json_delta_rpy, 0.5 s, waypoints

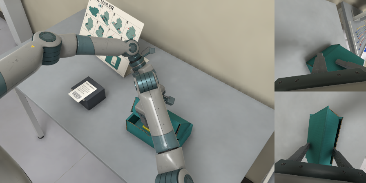R 654 20 121, 24 2 -97, -97 -5 -24, 94. L 760 78 94, 1 -64 -77, -20 -76 62, 0. Base. Camera 101 -368 1038, 50 43 -75, 65 -76 -1

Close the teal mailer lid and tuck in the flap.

{"right": {"position": {"x": -1.9, "y": 0.1, "z": -6.4}, "rotation": {"roll": -0.2, "pitch": 1.8, "yaw": 0.0}, "grip": 0.72}, "left": {"position": {"x": -58.3, "y": 15.0, "z": 89.7}, "rotation": {"roll": 2.8, "pitch": 23.2, "yaw": -0.8}}, "base": {"forward": 0.2, "left": 0.0, "turn_left": 0.0}}
